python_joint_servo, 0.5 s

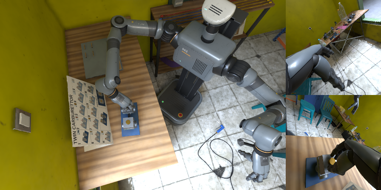R joints 86 72 -81 98 134 -65 -65, 553 -160 147, 1 0 -100, -14 99 0, 28, tips 17 24 124, 26 69 124, 6 69 125, -13 40 67. L joints -14 70 34 130 50 -104 64, 423 509 239, 1 0 -100, -64 -77 0, 96, tips 17 13 122, 29 -106 123, 6 -107 125, -18 -107 121. Torso joints 606. Base. Camera 710 148 1064, -27 -28 -92, -66 75 -3
right.servo_j([1.495, 1.256, -1.410, 1.706, 2.335, -1.130, -1.127])
right.gripper.move(0.028)
right.move_thumb(0.017, 0.024, 0.124)
right.move_index(0.026, 0.069, 0.124)
right.move_middle(0.006, 0.069, 0.125)
right.move_ring(-0.013, 0.040, 0.067)
left.servo_j([-0.247, 1.228, 0.594, 2.266, 0.878, -1.809, 1.120])
left.gripper.move(0.096)
left.move_thumb(0.017, 0.013, 0.122)
left.move_index(0.029, -0.106, 0.123)
left.move_middle(0.006, -0.107, 0.125)
left.move_ring(-0.018, -0.107, 0.121)
torso.move(0.606)
base.move(0.000, 0.000, 0.000)

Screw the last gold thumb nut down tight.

right.servo_j([1.523, 0.880, -1.368, 1.297, 2.297, -1.809, -1.971])
right.gripper.move(0.029)
right.move_index(0.025, 0.069, 0.124)
left.servo_j([-0.246, 1.229, 0.595, 2.265, 0.879, -1.811, 1.119])
